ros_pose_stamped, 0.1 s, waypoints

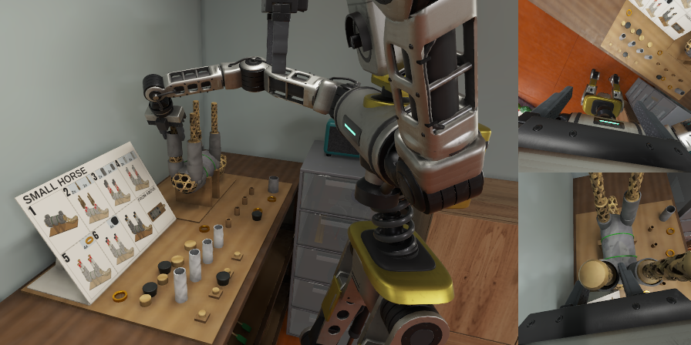R 548 -473 278, -12 -52 -84, -98 22 1, 47. L 274 56 582, 0 0 -100, 0 -100 0, 110. Base. Camera 333 674 648, -6 -92 -40, -100 5 3
right_pose: {position: {x: 0.5484, y: -0.4725, z: 0.2778}, orientation: {x: 0.601, y: -0.749, z: 0.172, w: 0.221}}
right_gripper: {position: 0.0472}
left_pose: {position: {x: 0.2738, y: 0.0558, z: 0.5819}, orientation: {x: 1.000, y: 0.000, z: 0.000, w: 0.001}}
left_gripper: {position: 0.1100}
base: {forward: 0.0000, left: 0.0000, turn_left: 0.000}

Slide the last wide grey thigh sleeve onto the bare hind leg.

right_pose: {position: {x: 0.5485, y: -0.4725, z: 0.2646}, orientation: {x: 0.599, y: -0.752, z: 0.171, w: 0.216}}
right_gripper: {position: 0.0444}
left_pose: {position: {x: 0.2733, y: 0.0559, z: 0.5820}, orientation: {x: 1.000, y: 0.000, z: 0.000, w: 0.001}}
